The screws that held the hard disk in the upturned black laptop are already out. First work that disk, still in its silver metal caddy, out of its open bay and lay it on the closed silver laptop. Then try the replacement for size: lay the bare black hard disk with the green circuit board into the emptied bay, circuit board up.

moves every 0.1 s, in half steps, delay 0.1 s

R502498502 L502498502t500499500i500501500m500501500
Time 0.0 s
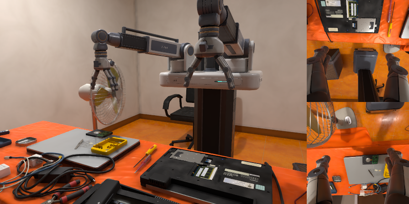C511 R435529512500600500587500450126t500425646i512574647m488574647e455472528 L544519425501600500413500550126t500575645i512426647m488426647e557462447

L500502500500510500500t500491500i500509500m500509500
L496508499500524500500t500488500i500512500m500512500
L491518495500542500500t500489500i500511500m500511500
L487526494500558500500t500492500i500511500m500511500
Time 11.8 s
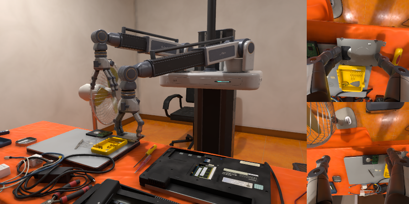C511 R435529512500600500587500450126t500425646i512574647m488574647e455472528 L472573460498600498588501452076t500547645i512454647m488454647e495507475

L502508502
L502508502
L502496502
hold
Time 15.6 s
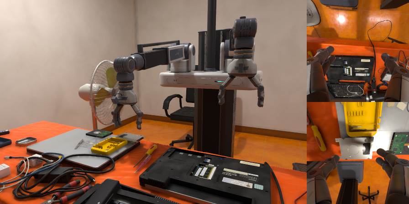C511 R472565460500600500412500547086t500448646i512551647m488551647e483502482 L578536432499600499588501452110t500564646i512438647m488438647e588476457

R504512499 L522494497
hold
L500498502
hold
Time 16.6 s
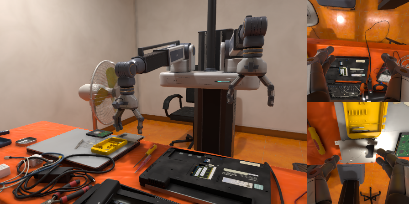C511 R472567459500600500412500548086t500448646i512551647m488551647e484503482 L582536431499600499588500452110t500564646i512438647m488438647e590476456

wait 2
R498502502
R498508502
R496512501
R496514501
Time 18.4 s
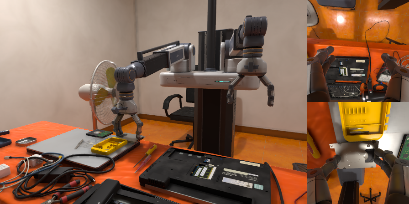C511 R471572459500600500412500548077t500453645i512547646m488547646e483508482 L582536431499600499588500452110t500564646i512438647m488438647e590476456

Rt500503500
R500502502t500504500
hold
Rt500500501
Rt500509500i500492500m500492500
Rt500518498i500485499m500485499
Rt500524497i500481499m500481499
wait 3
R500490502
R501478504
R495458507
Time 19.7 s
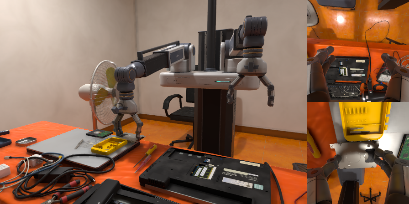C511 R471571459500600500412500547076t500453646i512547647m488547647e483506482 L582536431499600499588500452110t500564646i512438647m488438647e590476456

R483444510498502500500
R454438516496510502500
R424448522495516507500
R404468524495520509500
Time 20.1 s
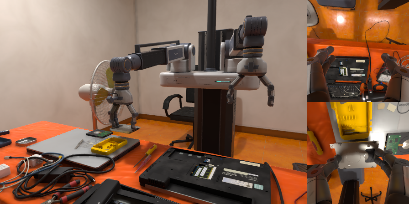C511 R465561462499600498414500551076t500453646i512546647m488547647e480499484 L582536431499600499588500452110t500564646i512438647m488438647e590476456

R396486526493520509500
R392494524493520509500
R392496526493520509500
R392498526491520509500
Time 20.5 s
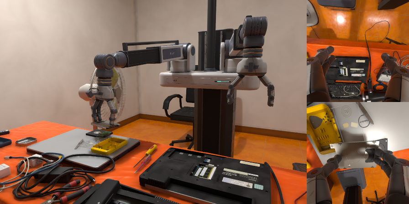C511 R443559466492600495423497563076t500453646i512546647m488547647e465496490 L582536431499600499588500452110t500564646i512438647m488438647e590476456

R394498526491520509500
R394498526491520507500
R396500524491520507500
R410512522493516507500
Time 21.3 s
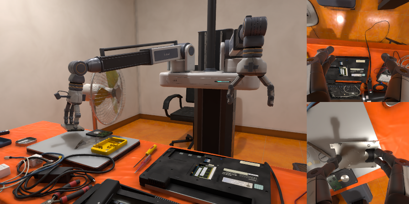C511 R407565474483598489438498578076t500453646i512546647m488547647e435503498 L582536431499600499588500452110t500564646i512438647m488438647e590476456

R500504502
hold
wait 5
R502498502t500520498i500485499m500484499
R502502504t500517498i500487499m500486499
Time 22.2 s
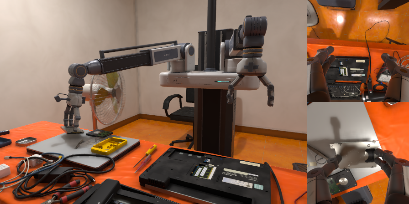C511 R407566474483598489438498578076t500453646i512546647m488547647e435504499 L582536431499600499588500452110t500564646i512438647m488438647e590476456

R501506506t500515498i500489499m500488499
R501508506502500502500t500513499i500490500m500489500
R501508506t500512499m500490499
R502506502i500491500m500491500
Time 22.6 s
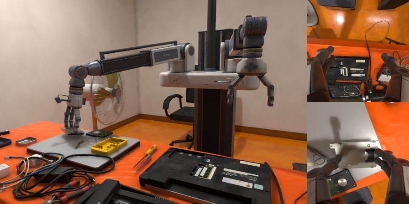C511 R407568475482598489438497578076t500453646i512546647m488547647e436506499 L582536431499600499588500452110t500564646i512438647m488438647e590476456

R500506502t500511500i500492500
R500506502t500510500
R500508502m500492500
R500508502
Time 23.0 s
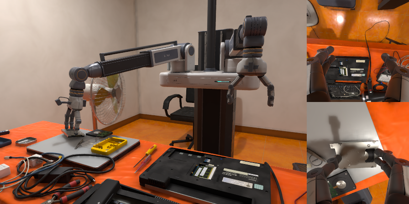C511 R407570475482598490438497578076t500453646i512546647m488546647e436508499 L582536431499600499588500452110t500564646i512438647m488438647e590476456

R502510502t500509500i500493500
R502510502t500509499
R502508502
hold
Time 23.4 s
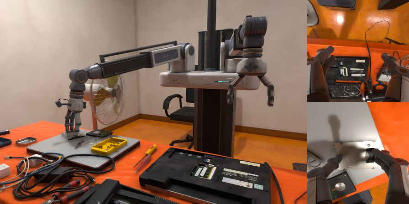C511 R407572475482598490438497578073t500454646i512540647m488548647e436509498 L582536431499600499588500452110t500564646i512438647m488438647e590476456

hold
R500498502
hold
hold
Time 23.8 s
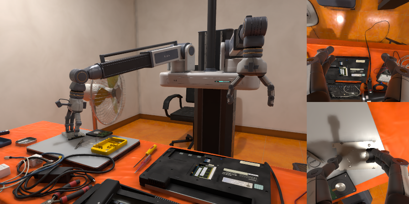C511 R407572475482598490438497578072t500455645i512539647m488549647e436509498 L582536431499600499588500452110t500564646i512438647m488438647e590476456

hold
R500496502
hold
hold
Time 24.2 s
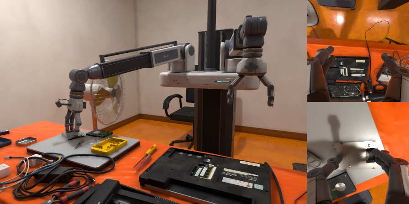C511 R407572475482598490438497578072t500455645i512539647m488549647e436509498 L582536431499600499588500452110t500564646i512438647m488438647e590476456

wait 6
Rt500506500m500491500
Rt500502500i500504500m500495500
Rt500496500i500509500m500501500
Rt500493500i500511500m500502500
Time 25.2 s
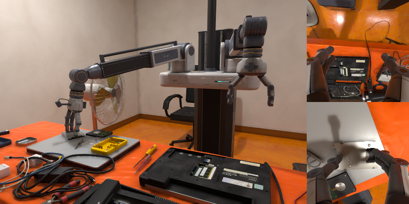C511 R407572475482598490438497578074t500454645i512543647m488549647e436509499 L582536431499600499588500452110t500564646i512438647m488438647e590476456

Rt500493500m500503500
Rt500494500
Rt500496500
Rt500497500m500502500
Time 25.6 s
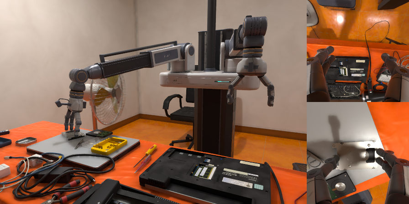C511 R407572475482598490438497578087t500447645i512550647m488551647e436509499 L582536431499600499588500452110t500564646i512438647m488438647e590476456

R502492502
R502482502
R512470502502496498500t500501500m500500499
R533458504505488495500t500502500m500499500
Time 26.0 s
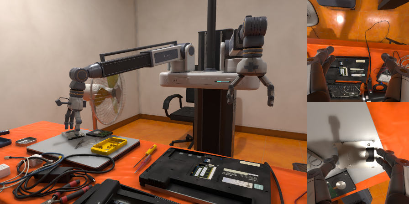C511 R408569475483598490437497578089t500446645i512550647m488552647e436506499 L582536431499600499588500452110t500564646i512438647m488438647e590476456

R553458503507480491500t500502500
R567476503509474489500
R573492505511474489500t500501500
R577502504511474489500
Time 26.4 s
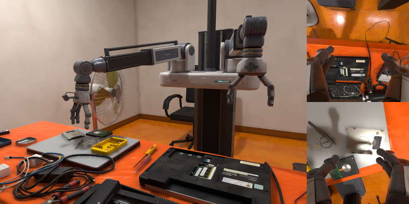C511 R418564476490599493426497568087t500447645i512550647m488551647e441501498 L582536431499600499588500452110t500564646i512438647m488438647e590476456

R573504505509474489500
R563508504507478489500
R547510504507482491500
R531514502505486493500
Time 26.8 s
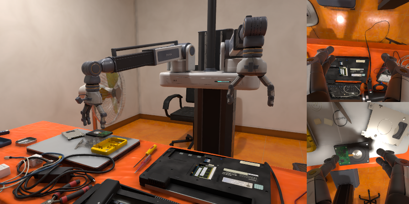C511 R434566476498600499415499553086t500448645i512550647m488551647e451503496 L582536431499600499588500452110t500564646i512438647m488438647e590476456

R516514502503492496500
R506508503499496496500
R502500502
R500496502500500500500
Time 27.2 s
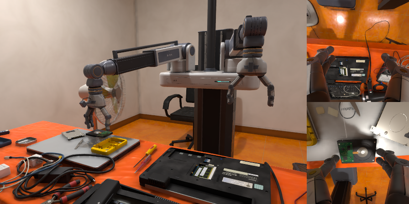C511 R436569477501600500413501549086t500448645i512550647m488551647e452504496 L582536431499600499588500452110t500564646i512438647m488438647e590476456

hold
hold
R500500500
R500504498
R500510498
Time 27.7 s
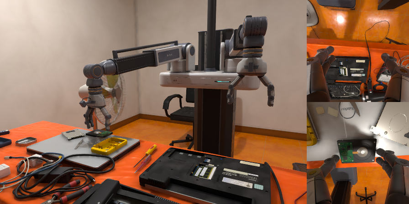C511 R436569476501600500413501549086t500448645i512550647m488551647e452505495 L582536431499600499588500452110t500564646i512438647m488438647e590476456

R500512498
R500512500
R502508500500500502500
R502506502
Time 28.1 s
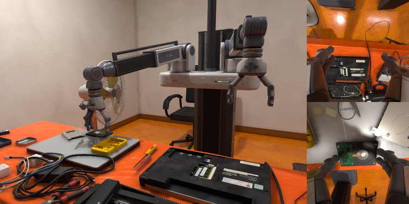C511 R435571476501600500413501549086t500448645i512550647m488551647e452507495 L582536431499600499588500452110t500564646i512438647m488438647e590476456

R502504502
R500504502
R500504502
Rt500508500i500493500m500493500
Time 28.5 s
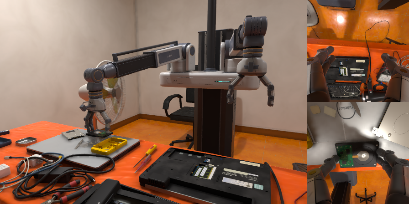C511 R436573476500600500413499549086t500447645i512551647m488551647e452508495 L582536431499600499588500452110t500564646i512438647m488438647e590476456

Rt500504500i500498500m500497500
Rt500513500i500491500m500491500
Rt500520499i500484500m500484500
Rt500523498i500481499m500481499
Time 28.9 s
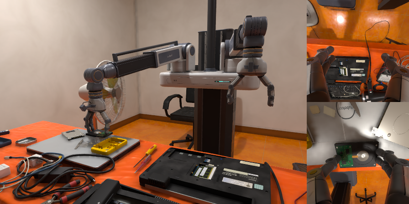C511 R435573476499600500413499549077t500453646i512547647m488547646e452508495 L582536431499600499588500452110t500564646i512438647m488438647e590476456

hold
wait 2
R500490502
R504478499
R509458495
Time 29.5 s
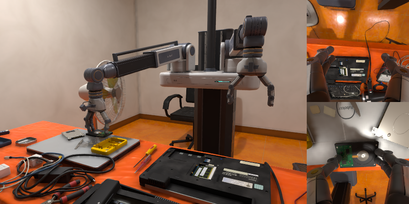C511 R435572476500600500413499549076t500454646i512547647m488547647e452507495 L582536431499600499588500452110t500564646i512438647m488438647e590476456

R524444485
R548442468
R574452452498500500500
R589470442496500501500
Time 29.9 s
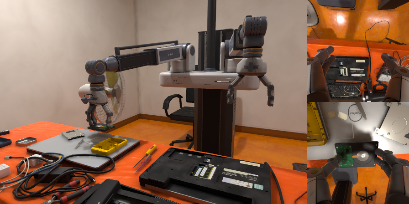C511 R442562471500600500413500549076t500454646i512547647m488547647e460498490 L582536431499600499588500452110t500564646i512438647m488438647e590476456

R595488439494500503500
R595496437493500505500
R597496437493498505500
R595496439493498505500
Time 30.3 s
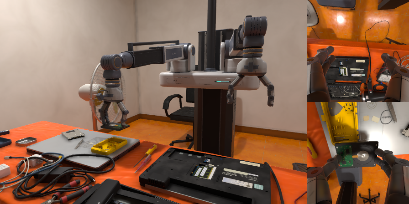C511 R462560458497600496413499549076t500454646i512547647m488547647e479497481 L582536431499600499588500452110t500564646i512438647m488438647e590476456

R595496439493498505500
R595498439491500505500
R595498437490500503500
R595496439490498503500
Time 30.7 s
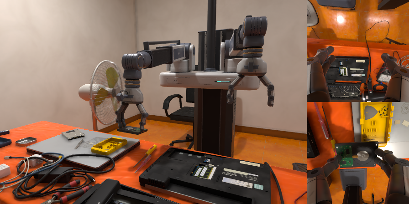C511 R482560444493599491413499549076t500454646i512547647m488547647e497497473 L582536431499600499588500452110t500564646i512438647m488438647e590476456

R595496439493498505500
R597496439493498505500
R595498437493498505500
R595500437491498505500
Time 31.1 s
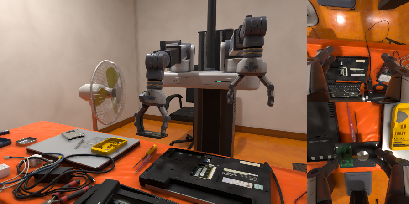C511 R502560431490598485412498547076t500454646i512547647m488547647e515498464 L582536431499600499588500452110t500564646i512438647m488438647e590476456

R593502440492500503500
R582508449494500501500
R567516457
R543524474
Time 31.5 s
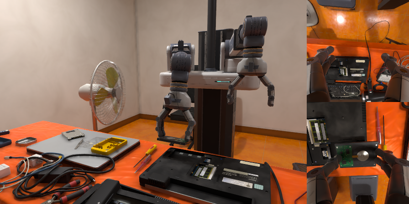C511 R520561419488597481412498547076t500454646i512547647m488547647e530500455 L582536431499600499588500452110t500564646i512438647m488438647e590476456

R523528487500500500500
R508518497
hold
hold
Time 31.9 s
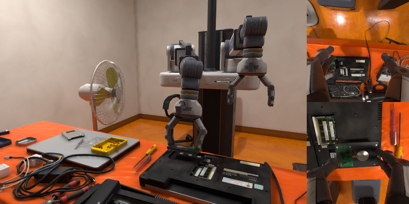C511 R524566416488597481412498547076t500454646i512547647m488547647e533504452 L582536431499600499588500452110t500564646i512438647m488438647e590476456

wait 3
R498496502
R496496502
hold
hold
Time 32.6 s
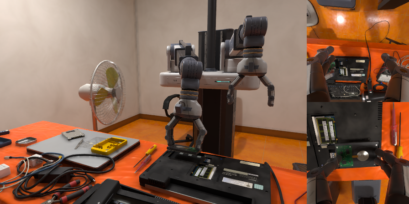C511 R524566416488597481412498547076t500454646i512547647m488547647e533504453 L582536431499600499588500452110t500564646i512438647m488438647e590476456

hold
R501498504
R502502504
R504506503500498500500
R505508505
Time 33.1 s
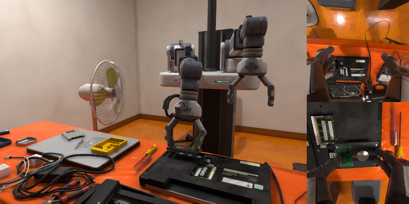C511 R524567416488597481412498547076t500454646i512547647m488547647e533505453 L582536431499600499588500452110t500564646i512438647m488438647e590476456

R505508505
R502506504
R500506502
R500506502
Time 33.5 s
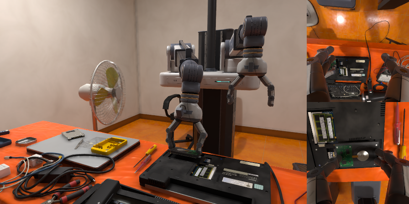C511 R525570416488597481411498546076t500454646i512547647m488547647e533507453 L582536431499600499588500452110t500564646i512438647m488438647e590476456

R500508502
R500508502
R500506502
hold
